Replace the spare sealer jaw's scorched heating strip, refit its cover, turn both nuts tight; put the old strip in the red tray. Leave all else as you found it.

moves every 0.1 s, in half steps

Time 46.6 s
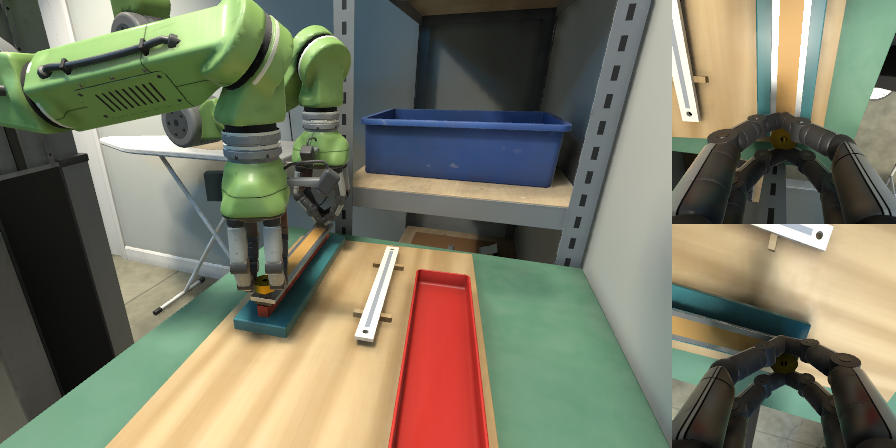C521 R473556347500600500510500401000t520498644i518504644m482503645r482497644e396499353 L489556403500600500402500518000t519500644i518494645m482499644r482505646e425519439

R498498500500476500500t498515492i500479488m500475485r500523487 L498496500500476500500
Rt499511494i500484492m500480489r500518490
hold
Ri500483492
Ri500483491m500480488
Rt498512494
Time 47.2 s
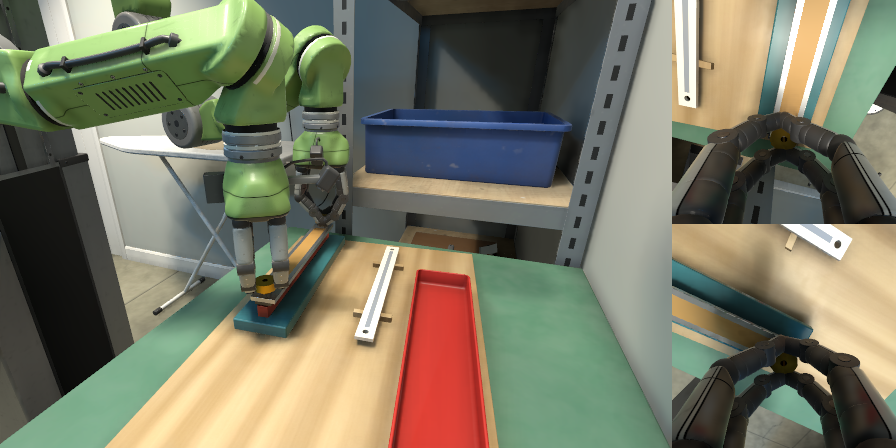C521 R473556347500600500521500402000t520497645i518504644m482503646r482497645e396498353 L489556403500600500400500508000t519500644i518494646m482499644r482505646e425519438

L498494500
hold
Rt499513493
Rm500479488r500519490
hold
Rm500480488r500518490 Li500528482
R498498502500504500500t499506496i500490495m500488493r500511494 L498494500500504500500t499491494i500520488m500516490r500481488
R498498502500506500500t499494499i500504500m500503498r500496499 L498494500500506500500t499506500i500502497m500498499r500499497
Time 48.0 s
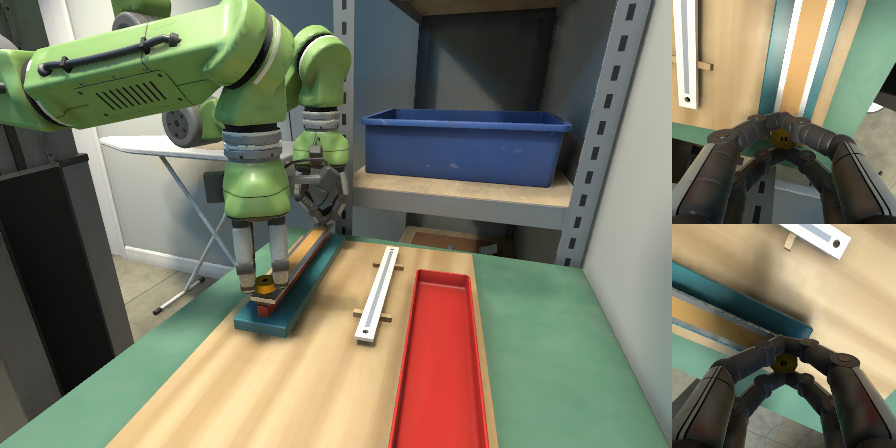C521 R473556347500600500519500402000t520497645i518503644m482503646r482497645e396498353 L489556403500600500400500510000t519501644i518494645m482499644r482505646e425519438

R498498502500506500500t499485502i500514503m500514501r500486502 L496496500500506500500t499517502i500489500m500485502r500512500
R498496502500512500500t499484502i500516503m500516501r500483502 L496494500500510500500t499518503i500486502m500482503r500514502
R496496500500530500500t499488502i500516503m500516502r500484503 L496496500500526500500t499516502i500486502m500482503r500514502
R496500500500552500500t499496500i500506501m500507501r500493501 L498500500500546500500t500506501i500494501r500507501
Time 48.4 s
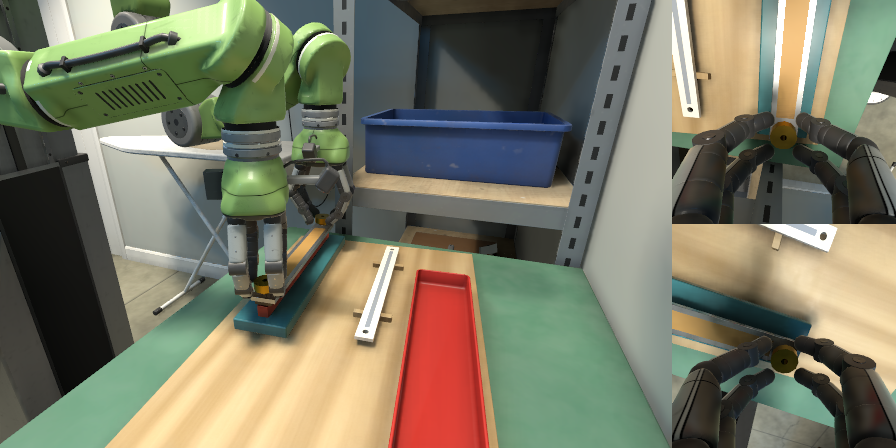C521 R472556347500600501501501400023t518481647i518520647m482520646r482481647e396499353 L488555402500600500403500525023t518520647i518481646m482481646r482519647e425518438

R500500500500578500500i500501500m500501500r500499500 L498502502500568500500t500501500m500498500r500502500
R500500500500598500500t500501500 L498500502500586500500t500498500i500501500m500502500r500499500
R498498502500606500500 L498500502500594500500
R498498502498608500500i500499500m500499500 L498500500500596500500
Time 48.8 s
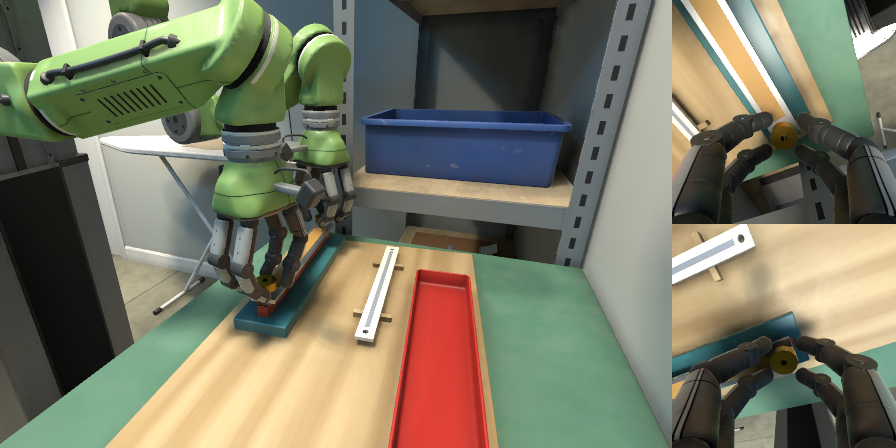C521 R473556347500600501434501425022t518481647i518519647m482519646r482481647e396502353 L488556403500600500438500578022t518519647i518481646m482481647r482519647e425517439

R498498500498608500500 L498498500500596500500
R498500500500610500500 L496498500500596500500
R498498500500610500500 L498498502500596498500
R498498500500608500500 L498500502500596498500
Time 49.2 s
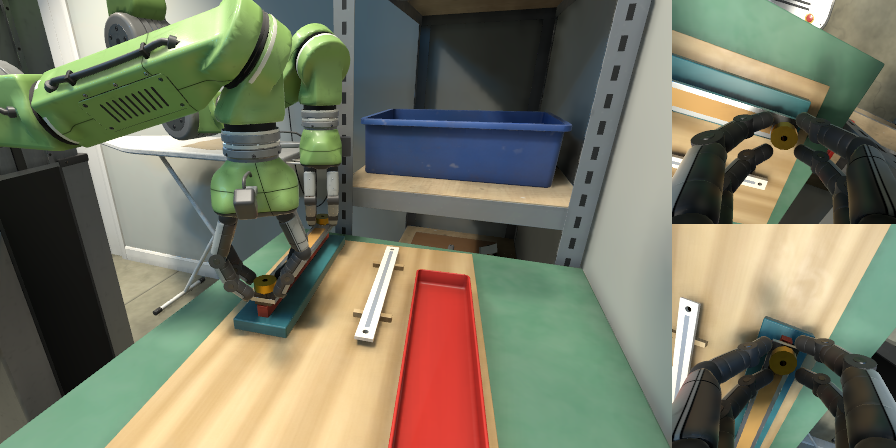C521 R473556347500600500400500498021t518481647i518519647m482519646r482481646e397506353 L488555403500600500506500600021t518519647i518481646m482481647r482519647e424515439

R498498502500606500500 L498500500500594500500
R498500502500608500500 L498498500500596500500
R500498500500608500500 L498498502500596500500
R498498500500608502500 L498500502500594500500
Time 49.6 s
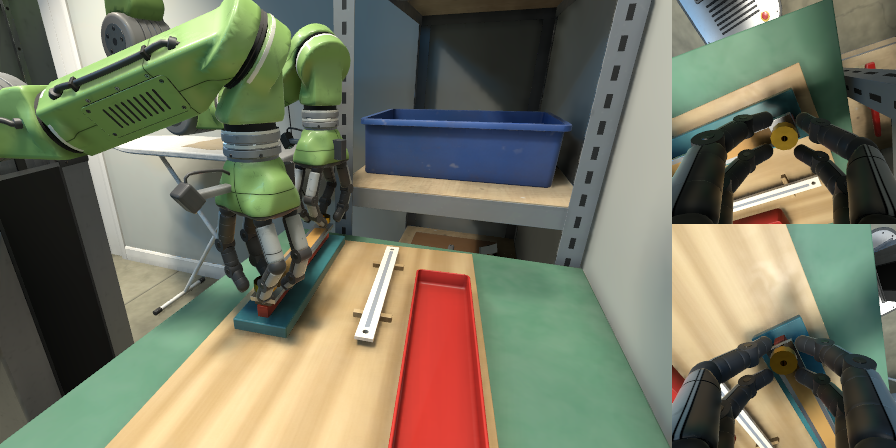C521 R473556347500600500431500572021t518481647i518519647m482519646r482481646e397509353 L488556403500600500571500570021t518519647i518481646m482481647r482519647e423513439

R498498500500608500500 L498500500500594500500
R498500500500608500500e502508500 L498498500500596500500e500496500
R498500502500608500500 L498498500500596498500
R498500502500608500500 L498498500500594498500
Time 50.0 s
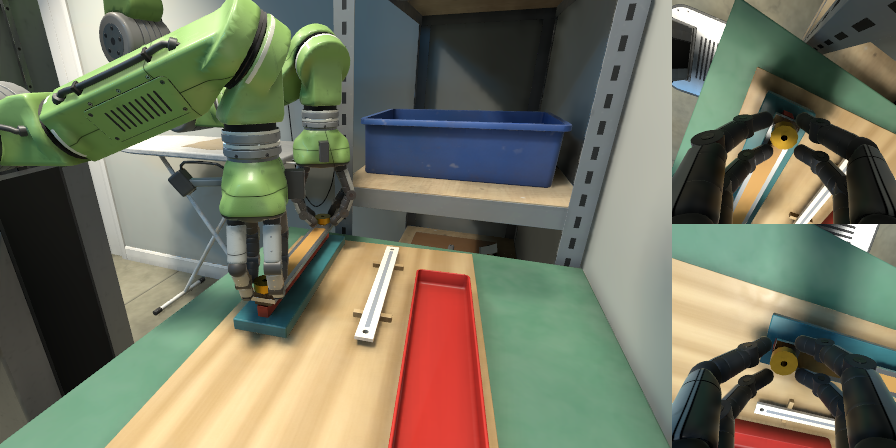C521 R473556347500600500506500600021t518481647i518519647m482519646r482481646e398512353 L488556402500600500600500505021t518519647i518481646m482481647r482519647e423512439

R498498500500608500500 L498498500500596500500
R498498500500608500500 L498498502500596500500
R498498500500608500500 L498500502500594500500
R498500502502608500500 L498500500500594500500
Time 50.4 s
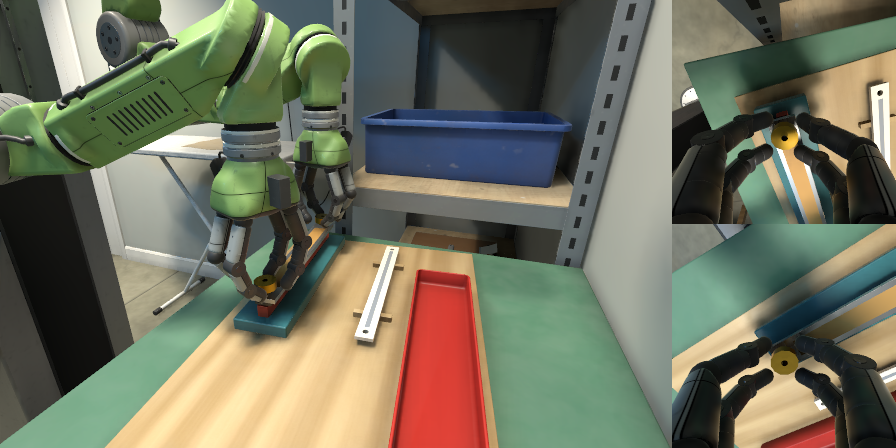C521 R473556347500600500578500563021t518481647i518519647m482519646r482481646e399515353 L488556403500600500578500437021t518519647i518481646m482481647r482519647e423509440

R498500502502606500500 L498498500500596500500
R498498500500606502500 L498498502498596498500
R498498500500608502500 L498498500498594498500
R498498500500606500500 L498498500500592500500
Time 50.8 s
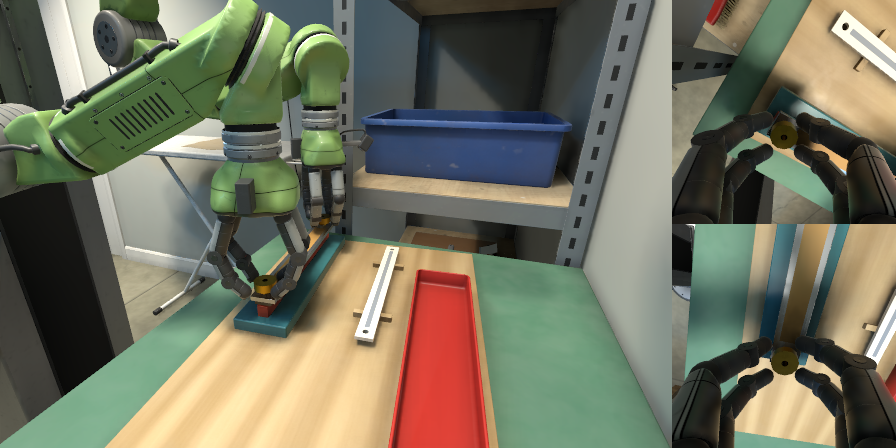C521 R473556347500600501599500486021t518481647i518519647m482519646r482481646e400518353 L488556402500600500516500401021t518519647i518481646m482481647r482519647e422506440

R498498500500588500500e502510500 L498498500500578500500e498470500
R500498500500564500500 L498500500500558500500
R498498500500534500500 L498500502500530498500
R498500500498512500500 L498498502
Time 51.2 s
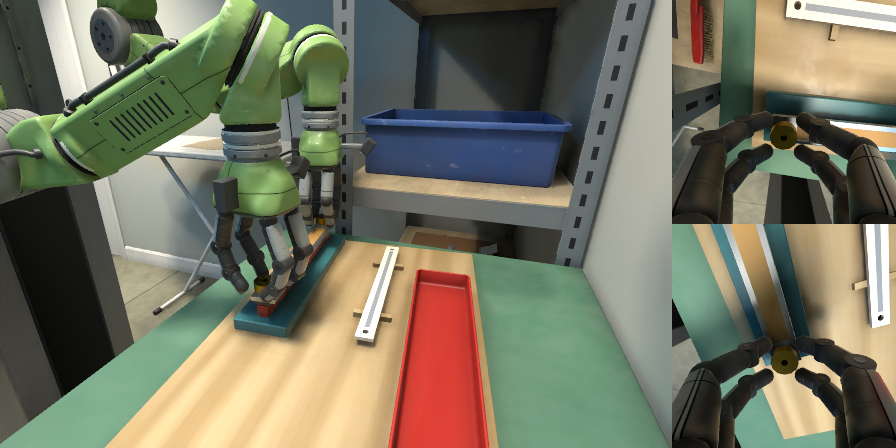C521 R473556347500600501585500448021t518481647i518519647m482519646r482481646e400519353 L488556403500600500481500402021t518519647i518481646m482481647r482519647e421502440

L498496500500502500500
L498498500
hold
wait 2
L498500502
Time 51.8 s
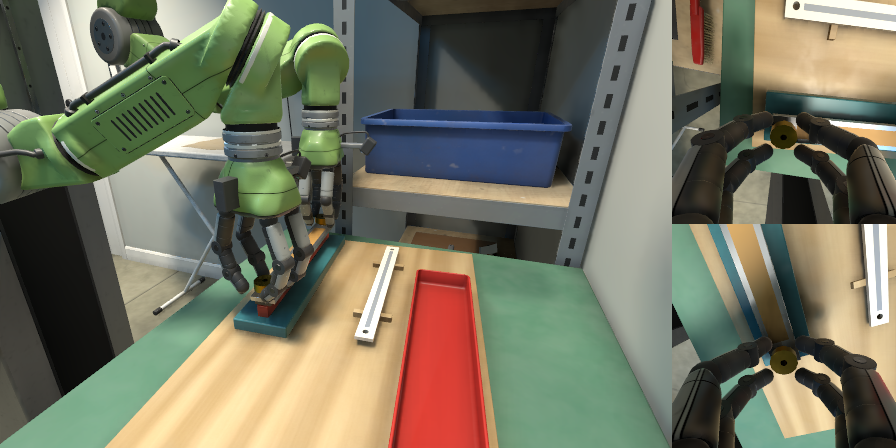C521 R473556347500600500585500448021t518481647i518519647m482519646r482481646e400519353 L488555402500600500480500402021t518519647i518481646m482481647r482519647e422502440

L498502502
hold
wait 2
Rt500505500i500495500m500496500r500505500 Lt500495500i500505500m500505500r500495500
hold
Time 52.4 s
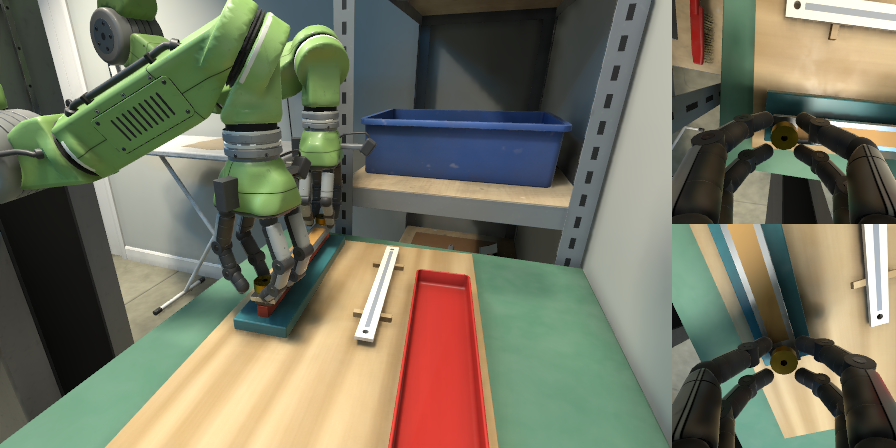C521 R473556347500600500585500448019t518483647i518518647m482518646r482482646e400519353 L488556403500600500480500402019t518518647i518482646m482482647r482518647e422502440

Rt500505500i500494500m500495500r500505500 Lt500495500i500505500m500505500r500495500
Rt500505500i500494500m500495500r500505500 Lt500495500i500505500m500505500r500495500
Rt500505500i500494500m500495500r500505500 Lt500495500i500505500m500505500r500495500
Rt500505500i500494500m500495500r500505500 Lt500495500i500505500m500505500r500495500
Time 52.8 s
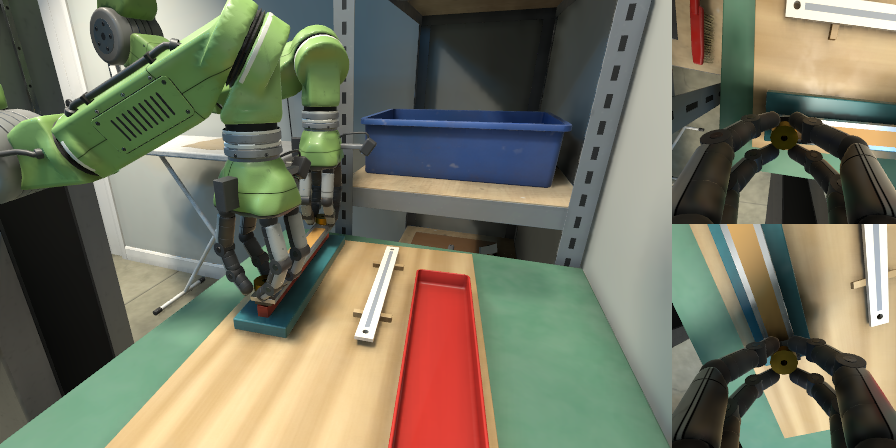C521 R473556347500600500585500448005t518490647i518510647m482512647r482488647e400519353 L488556403500600500480500402007t518511647i518489647m482489647r482511647e422502440

Rt500505500i500494500m500495500r500505500 Lt500500499i500505500m500505500r500495500
Rt500505500m500495500r500505500 Li500505500m500505500r500495500
Ri500496499m500495500r500505500 Lt500494498i500506498m500506498r500494498
Rt500506497i500490496m500492497r500508497 Lt500487495i500515492m500514492r500485492
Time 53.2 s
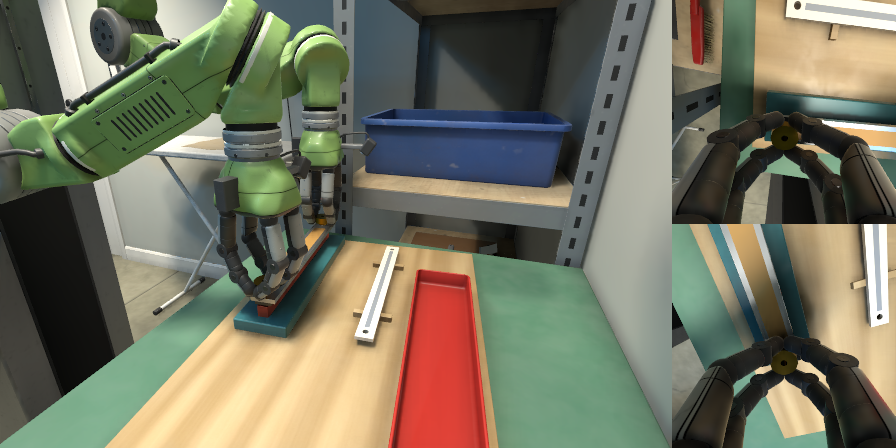C521 R473556347500600500585500448000t518493648i518507648m482508647r482492647e400519353 L488556403500600500480500402002t519511646i518492647m482493647r482508647e422502440

Rt500515493i500478489m500481490r500520490 Lt500482492i500522487m500521487r500478487
Rt500518490i500474485m500476486r500524486 Lt500485492i500522487m500521487r500477486
R496498500500486500500t500515492m500479488 L498496500500486500500t500487494i500520489m500518490r500480489
R496496502502462500500 L498496500500464500500t499489495i500520489m500520489r500478488
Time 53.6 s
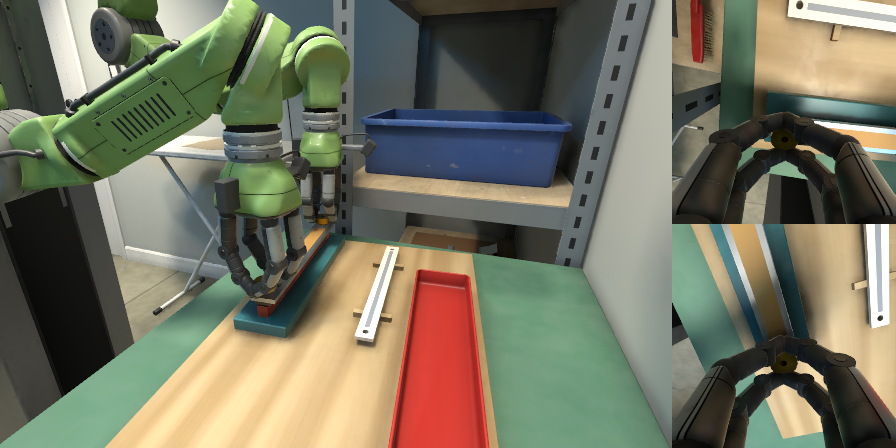C521 R473556347500600500588500452000t520498645i518504646m482502645r482497646e400519353 L489556403500600500484500401000t520502644i518496645m482498644r482504645e422502440

R496498502500436500500i500477487 L498496500500438498500t499490495i500518490m500516491r500481489
R496498502500412500500r500520488 L498496500500414500500t499488494i500520489m500518490r500480488
R496496502500396500500t499515491i500474484m500479487r500523486 L498496498500400500500t499486492i500522487m500521488r500477486
R496498502500392500500t499516491i500472482m500477486r500524485 L500496498500396500500t499484491i500525485m500524486r500474484
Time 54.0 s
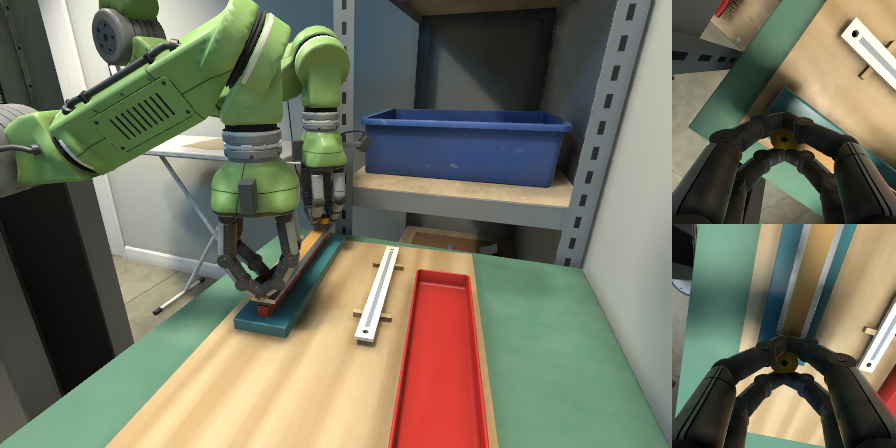C521 R473556347500600500599500511000t520498645i518505647m482502645r482497646e400518353 L488556402500600500543500410000t519502644i518496645m482498644r482503645e422505440

R498498502500392498500t499519488i500467478m500473482r500528481 L498496500500394500500t499483490i500527483m500525484r500473483
R496498502500392500500 L498496500500396500500i500528482
R496498502500392500500 L498496500500396500500m500526483r500473482
R496498502500392500500m500474483 L498496500500396500500
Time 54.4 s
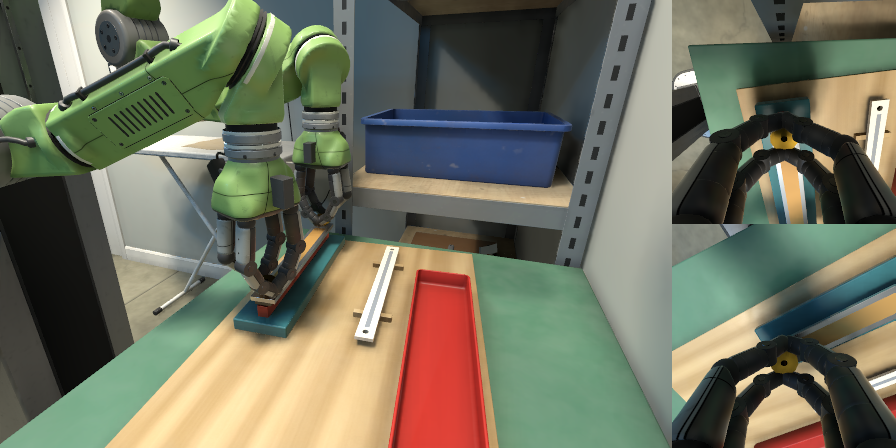C521 R473556347500600500559500581000t520499645i518506647m482502644r482496646e399515353 L489556402500600500595500468000t520502644i518496645m482498644r482503645e422508440

R496498502500392500500 L498496500500396500500
R496498502500392500500 L498496500500396500500
R496498502500394500500t498517490 L498496500500396500500
R496498500500394498500 L498496500500396500500
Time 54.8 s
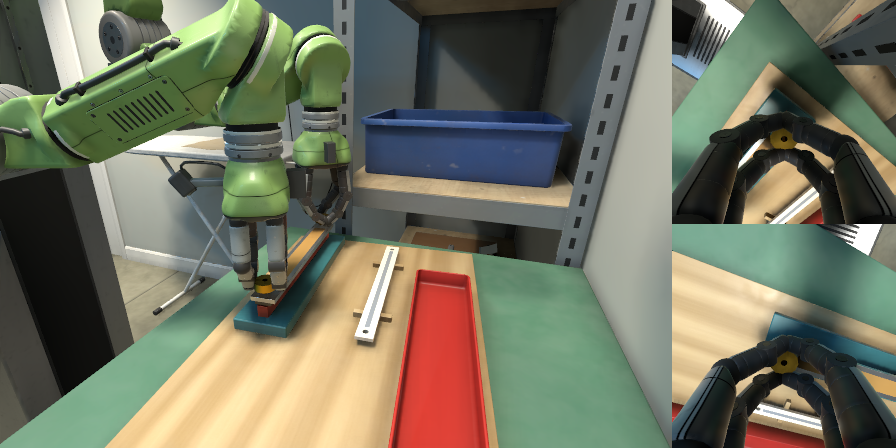C521 R473556347500600500481500598000t520500644i518506648m482502644r482495646e398512353 L489556402500600500589500545000t520502644i518496645m482498644r482504645e423511440

R496498502500392498500i500465477 L498496500500396500500
R496498502500392500500 L498496500500396500500
R496498500500394500500e496470500 L498496500500398500500e504508498
R496498500500392500500 L498496502500396500500
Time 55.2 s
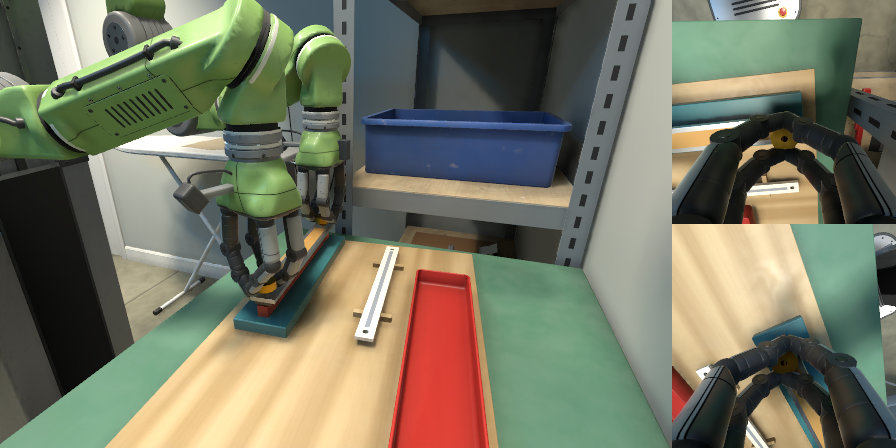C521 R473556347500600500416500554000t520500644i518507649m482501644r482495646e397508353 L489556402500600500531500595000t520502644i518496645m482498644r482504645e424513439

R496498500500392498500 L498498502500396500500
R496498500500392498500 L498496500500396500500
R496498500500392500500i500463475r500531480 L498496500500396500500
R496498500500392500500 L498498500500396500500
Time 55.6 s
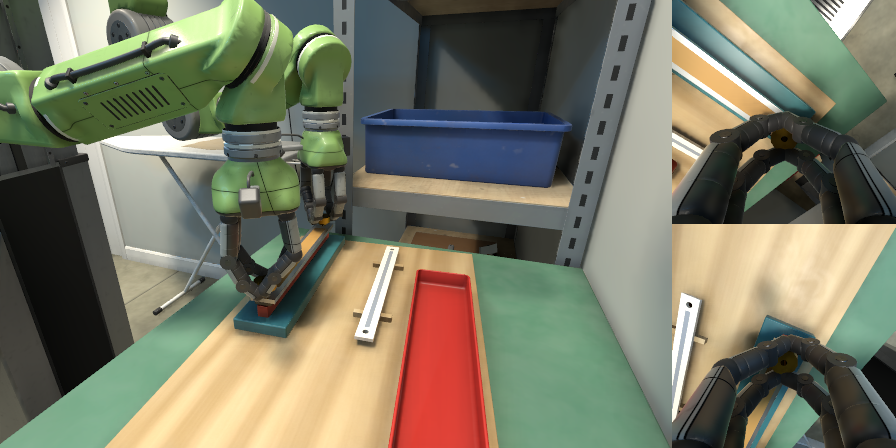C521 R473556347500600500403500475000t520500644i518508649m482501644r482494646e396504353 L489556402500600500454500589000t520502644i518496645m482498644r482504645e424516439

R498498500500392500500 L498496500500394500500
R498498500502394500500 L498496500500396500500
R498498500502392498500 L498498500500396500500
R498498500500392498500 L498496500500396500500
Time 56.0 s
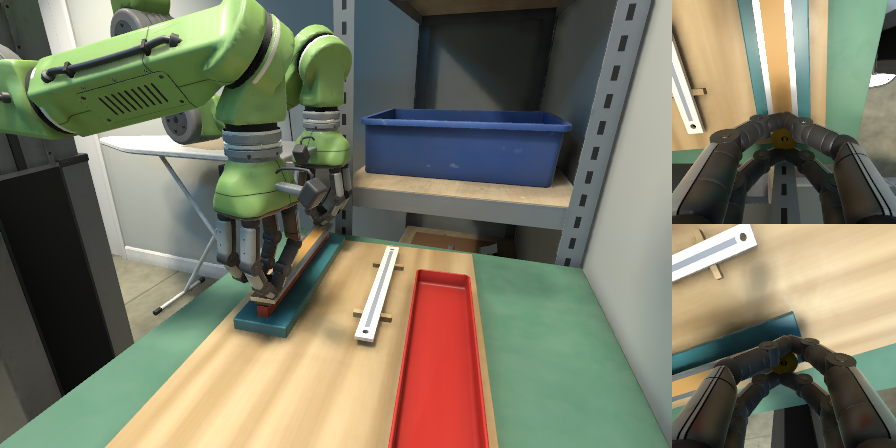C521 R473556347500600501453501412000t520502643i518507649m482501644r482494647e396501353 L489556403500600500404500529000t520502644i518496645m482498644r482504645e425517439

R498498500500404500500 L496496500500406500500
R498498502500424500500 L498498500500426500500
R498498500500450498500 L498498500500452500500
R498496500500478498500t499510495i500470482m500483490r500524486 L498496500500480498500
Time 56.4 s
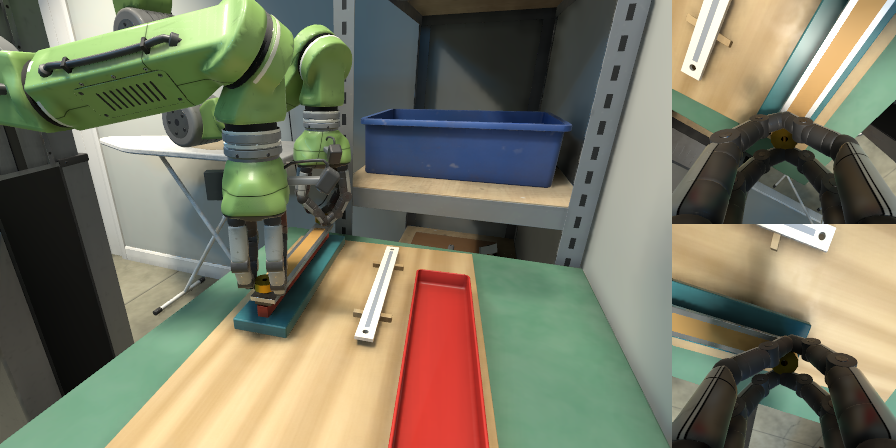C521 R473556347500600500509500400000t520502643i518509649m482500644r482494647e396499353 L489556403500600500404499473000t520502644i518496645m482498644r482504645e425518438

Rt499509495i500471483m500484491 Lt499485492i500525485m500523487r500475485
R498498500500500500500r500524486 L498498498500500500500t499489495i500520489m500518491r500480489
Lt499489494
Lt499487493i500522487m500519489r500478487
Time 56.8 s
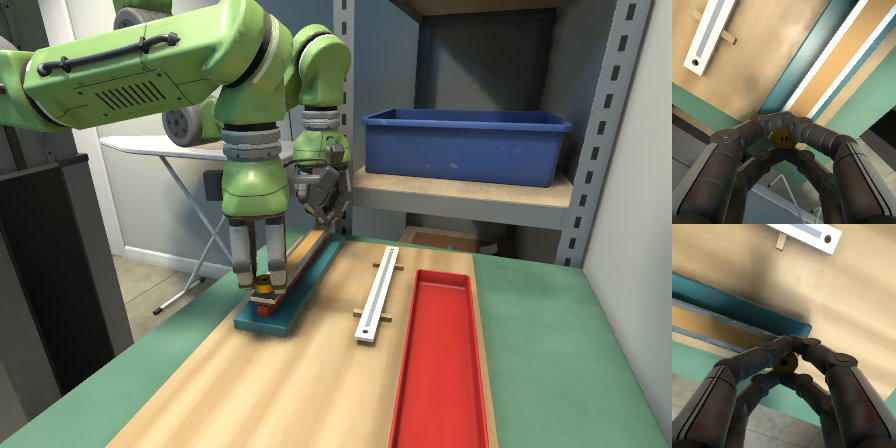C521 R473556347500600500511500401000t520502643i518509649m482501644r482493647e396499353 L489556403500600500404500471000t520502645i518496646m482498645r482504646e425519438

Lt498485491i500525485m500522486r500475484
Lt498483490i500527482m500525484r500472482
R496496500 Lt499482489i500529481m500526483r500471481
hold
Rt499510495i500469482m500482490r500526485
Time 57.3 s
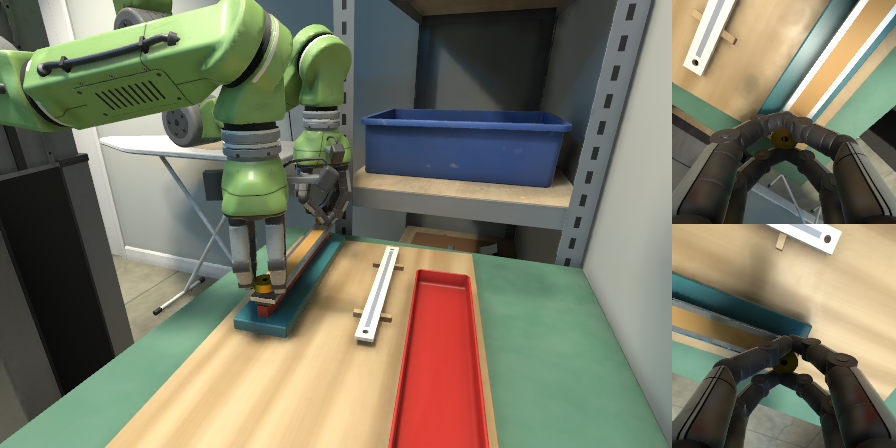C521 R473556347500600500511500401000t520502643i518509649m482501644r482493647e395499353 L489556403500600500404500471000t520502645i518496646m482498644r482504646e425519438

Rt499512493i500466479m500479487r500528483
Rt499514492i500463476m500477485r500531480
Rt499515491i500463475m500476484r500532479 Li500528481r500471481
R498498500500502500500t499507495i500473482m500485490r500523485 L498498500500504500500t499490494i500519488m500517490r500480488
R498498500500506500500t499492501i500493493m500503499r500504495 L498498500500506500500t499505500i500501497m500498499r500499497
R496496500500508500500t499481504i500508497m500516503r500490499 L496498498500508500500t499515502i500487501m500485502r500512501
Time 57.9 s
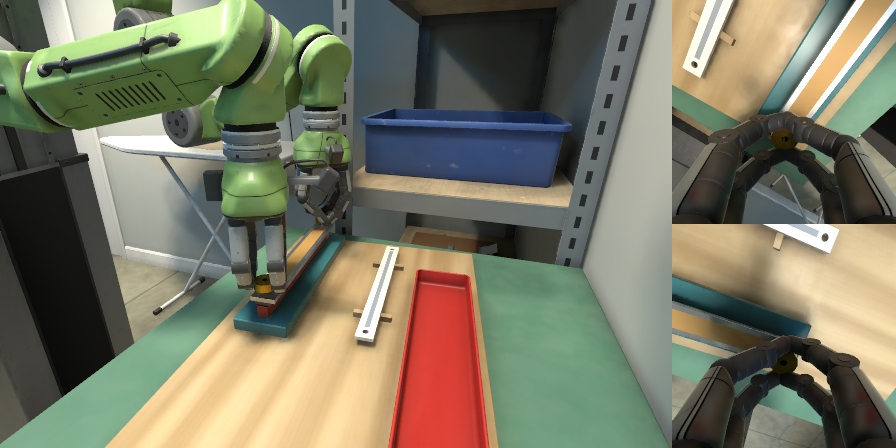C521 R473556347500600500508500400000t520498643i518506646m482502643r482494645e396499353 L489556403500600500404500474000t520504644i518496644m482498644r482505645e425518438

R496496502500512500500t499481504i500512499m500517504r500488501 L496498498500512500500t499517503i500485502m500483503r500514501
R496496502500530500500t499485503i500514501m500517504r500486502 L496496500500530500500t499514502i500484502m500482503r500515502
R498500500500552500500t499494501i500507501m500508501r500494501 L498500500500552500500t499505501i500493501m500489502r500508501
R500500500500578500500t500499500i500501500m500503500 L500500500500578498500t499500500i500499500m500497500r500502500
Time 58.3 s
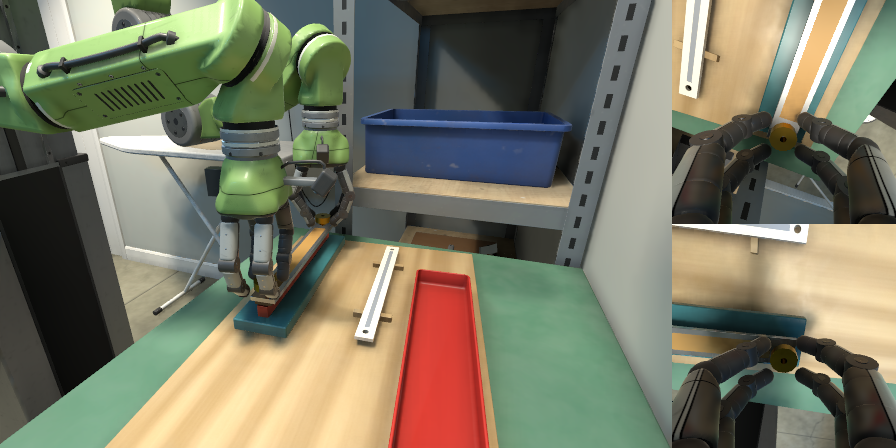C521 R472556347500600500478500402023t518480647i518520647m482519647r482481647e396500353 L488556402500600500400500504024t518520647i518480647m482479647r482520647e425518438

R500500500500600500500t500501500i500499500m500499500 L498500502500598500500m500502500
R498500500500608500500m500499500 L498500502500606500500
R498498500500608500500 L498498500500608500500r500499500
R496498502500608500500 L498498500500608500500
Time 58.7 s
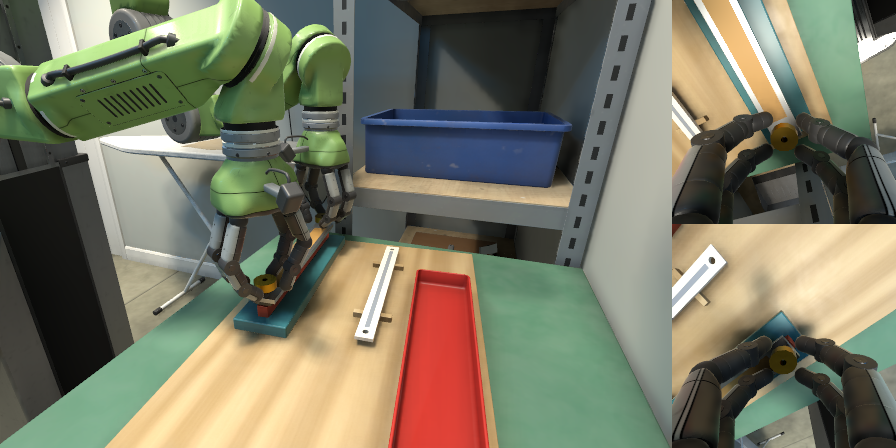C521 R473556347500600500414500449021t519481647i518519646m482519647r482481647e396503353 L489556402500600500434500575021t518519647i518481647m482481647r482519647e424517439

R498498502500610500500 L498498500500608500500
R498500500500610502500 L498500502500606500500
R498500500500610502500 L498498502500608500500
R498500500500608500500 L498498502500608500500
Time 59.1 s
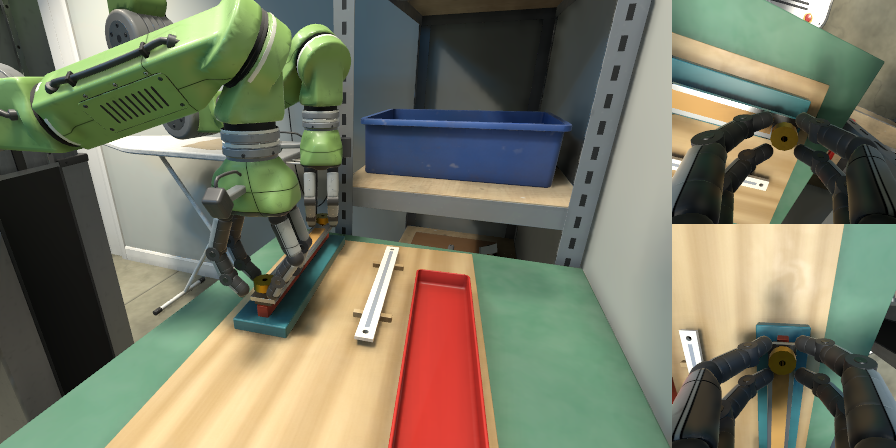C521 R472556347500600501405500530021t519481647i518519646m482519647r482481647e397507353 L489556402500600500510500600021t518519647i518481647m482481647r482519647e424515439

R498498500500608500500 L498500500500606500500
R498498502500610500500 L498500500498606498500
R498498502500610500500 L498498500498608500500
R498498500500610502500 L498498502500608500500
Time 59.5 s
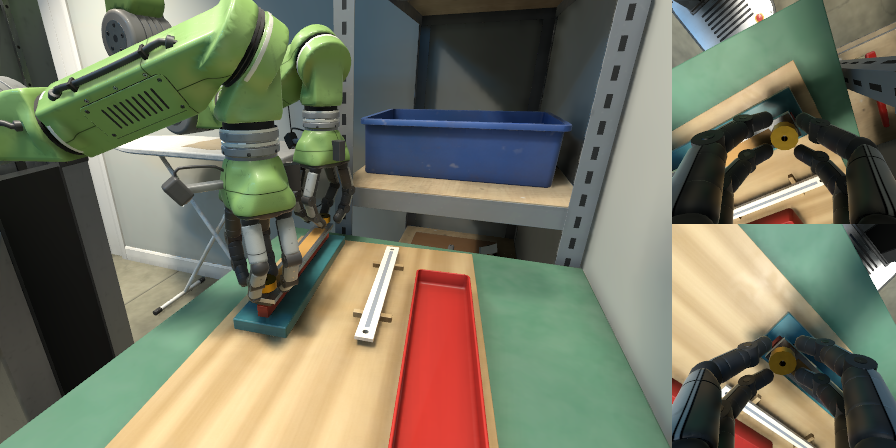C521 R472556347501600501458500591021t519481647i518519646m482519647r482481647e397510353 L489556402500600499579501561021t518519647i518481647m482481647r482519647e424513439

R500500500500610502500 L498498500500608498500
R500500500500610500500 L498498500500608498500
R498498500500608500500 L498500500500608500500
R496498502500608500500 L498498500500608500500
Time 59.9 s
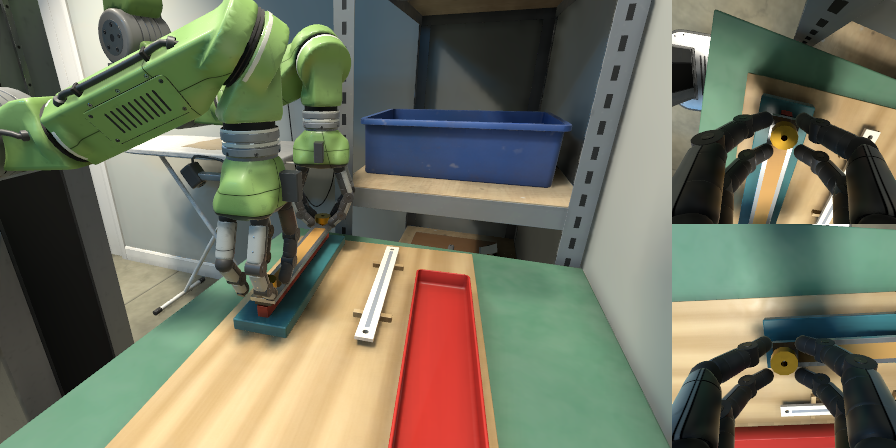C521 R473556347500600500539499592021t519481647i518519646m482519647r482481647e398513353 L488556402499600500599501483021t518519647i518481647m482481647r482519647e423510440

R498500500500608500500 L498498502500608498500
R498500500500608502500 L498498502500608498500
R498498500500610502500 L498500502500608498500
R498498502500610500500 L498500500500608500500
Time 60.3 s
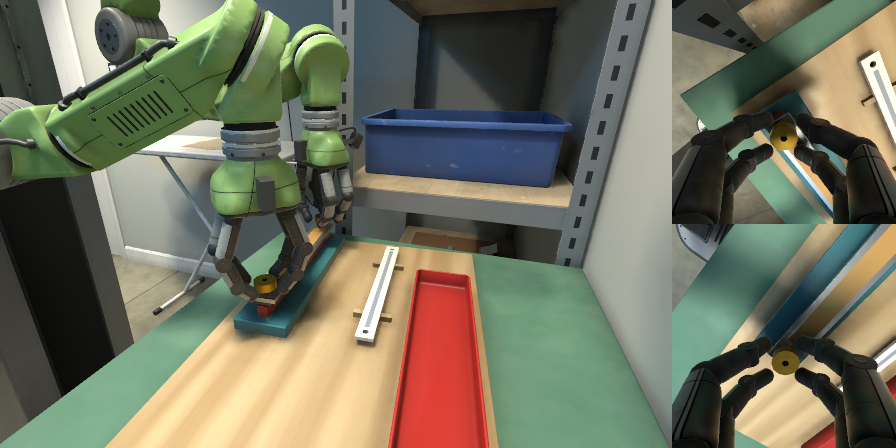C521 R472556347500600500594500533021t519481647i518519646m482519647r482481647e399516353 L488556402500600500555500416021t518519647i518481647m482481647r482519647e422507440

R498498502500610500500 L498500500500608500500
R498498500500608500500 L498498500500608500500
R500498500500606500500 L496498500500604500500
R498500500500588500500 L498498502498586498500
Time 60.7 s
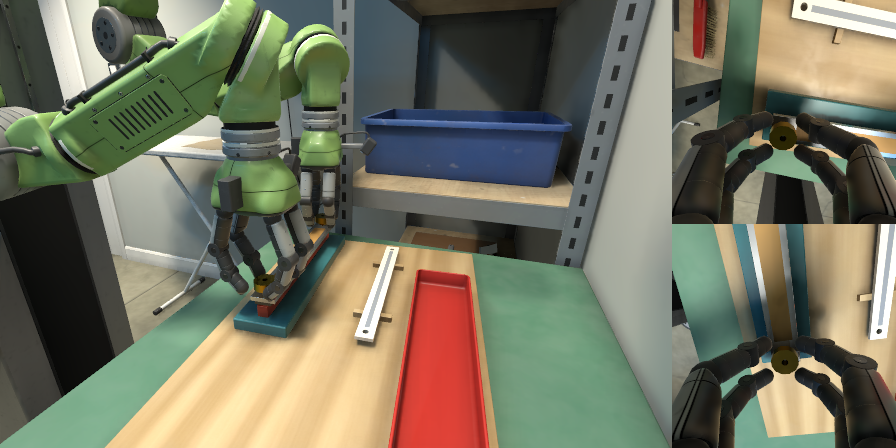C521 R473556347500600500589500455021t519481647i518519646m482519647r482481647e400519353 L488556402500600500479500402021t518519647i518481647m482481647r482519647e422504440

R498500500500564500500 L498498502498564500500
R498498500500536500500 L498498500500536500500
hold
hold
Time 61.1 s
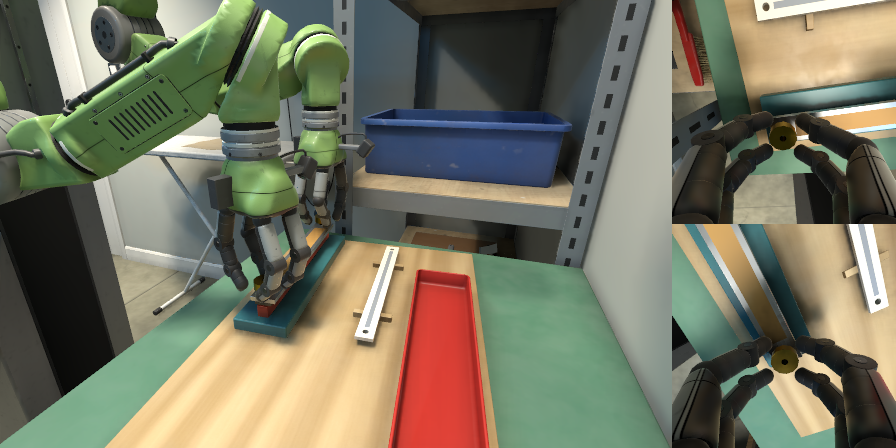C521 R472556347500600501577500436021t519481647i518519646m482519647r482481647e400520353 L488556402500600500457500410021t518519647i518481647m482481647r482519647e422503440

Rt500503500i500498500m500497500r500503500 Lt500497500i500503500m500504500r500497500
Rt500506500i500495500m500495500r500505500 Lt500494500i500505500m500506500r500495500
Rm500495500r500505500 Li500505500m500506500r500495500
Rt500506500i500495500m500495500r500505500 Lt500494500i500505500m500506500r500495500
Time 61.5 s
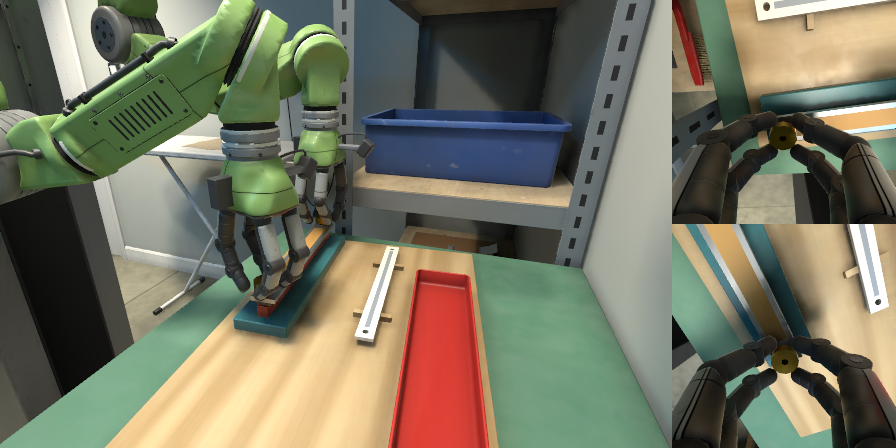C521 R472556347500600501577500436012t519487647i518515646m482514647r482485647e400519353 L488556402500600500458500409011t518513647i518486647m482487647r482514647e422503440

Rt500505500i500495500m500495500r500505500 Lt500494500i500505500m500506500r500495500
Rt500506500i500495500m500495500r500505500 Lt500494500i500505500m500506500r500495500
Rt500506500i500495500m500495500r500505500 Lt501494500i500505500m500506500r500495500
Ri500495500m500494500r500505500 Li500505500r500495500
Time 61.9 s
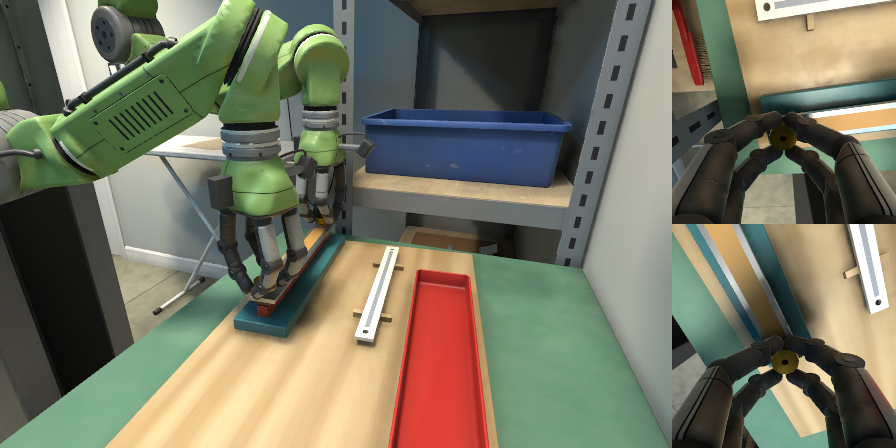C521 R473556347500600501577500436001t519493647i518510647m482509647r482491647e400519353 L488556402500600500458500409000t519506647i518491647m482492648r482508647e422503440

Ri500500499r500505500 Li500506500m500504499r500495500
Rt500508496i500489495m500489495r500511495 Lt500490495i500513494m500515493r500488494
Rt500515492i500479489m500480488r500519489 L498500500t499486493i500520490m500521489r500481490
Rt499515491i500477488m500478487r500521487 Lt499483491i500523487m500524487r500478488
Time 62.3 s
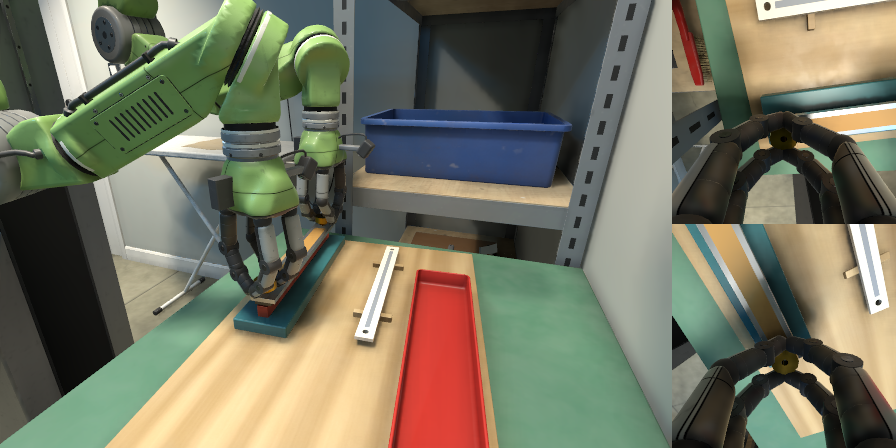C521 R473556347500600501577500436000t519497646i518507646m482505646r482494646e400520353 L488556402500600500458500409000t519502646i518496646m482497646r482503645e422503440

R498498500500496500500t499515492i500477488m500478488r500521488 L498498500500496500500t499483491i500524486m500525485r500477487
R498496500500476500500i500479489m500481489r500520489 L498496500500476500500t499485491i500523486r500479487
R498496500500450500500i500480490m500482490r500519490 L498496500500450500500t499489494i500516491m500518490r500485492
R498496502500422498500r500519489 L498496500500424500500i500516492
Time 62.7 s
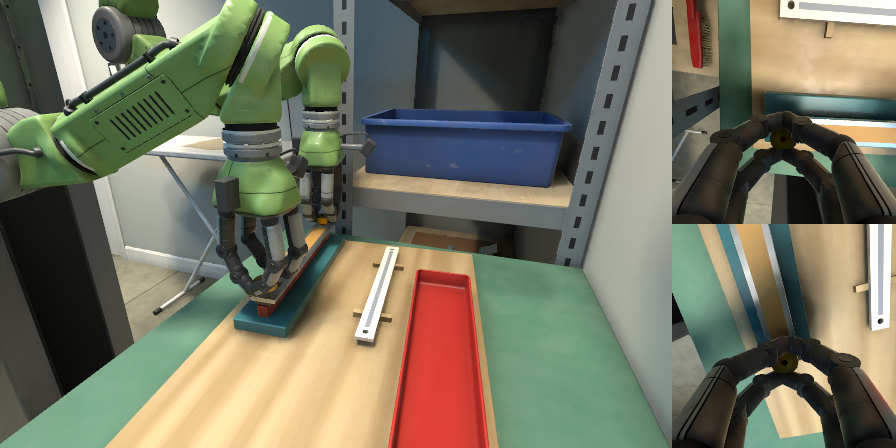C521 R473556347500600501591500459000t519500644i518506646m482502644r482495646e400519353 L488556402500600500483500401000t519502646i518496646m482497646r482503645e422504440

R498496502500400498500i500479489 L498496500500404500500i500516491
R498496502500394500500t499512493i500477487m500481489r500521487 L498496500500396500500i500518490m500519489r500484491
R498496502500392500500t499514492i500474485m500478487r500524485 L498496500500394500500t499487493i500520489m500522488r500482490
R498496502500390500500t499516490i500472482m500476484r500527483 L498496500500394500500t499485492i500522487m500524486r500479488
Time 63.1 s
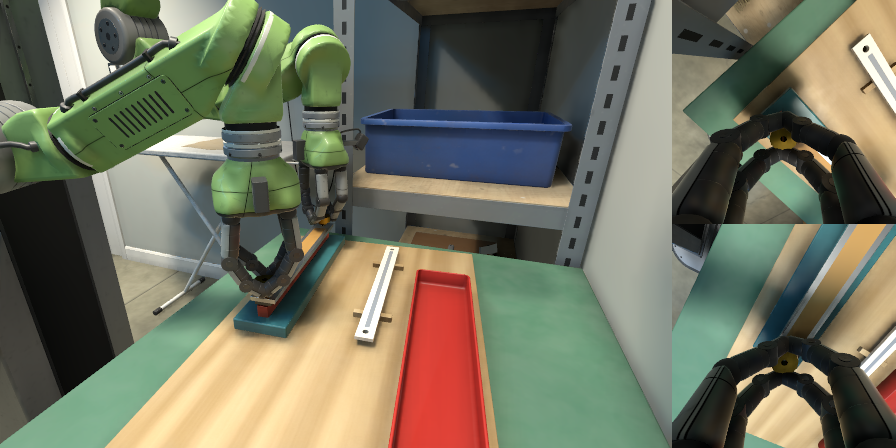C521 R473556347500600501592500538000t519500644i518507646m482502644r482495646e399517353 L489556402500600499558500419000t520502646i518496646m482496646r482502645e422507440

R498496502500392498500t499517490i500470481m500475483r500528482 L498496500500394500500t499485491i500523486m500525485r500479487
R498496502500392498500m500474483 L498496500500394500500t499486492i500521488m500523486r500480489
R498496502500392500500r500529481 L498496500500394500500i500522487m500524485r500480488
R496496502500390500500 L498496500500394500500t498485491
